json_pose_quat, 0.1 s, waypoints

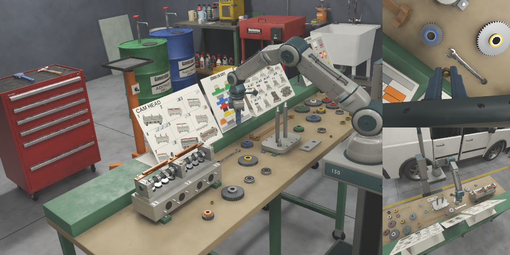R 92 -608 155, 0 1 -100, 67 74 1, 12. Base. Camera 1462 514 906, -63 -67 -40, -70 71 -9
{"arm": {"position": [0.092, -0.608, 0.155], "rotation": [0.000, -0.361, -0.933, -0.004], "gripper": 0.012}, "base": [0.000, 0.000, 0.000]}

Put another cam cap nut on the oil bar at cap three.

{"arm": {"position": [0.177, -0.599, 0.178], "rotation": [0.001, -0.096, -0.995, -0.004], "gripper": 0.000}}
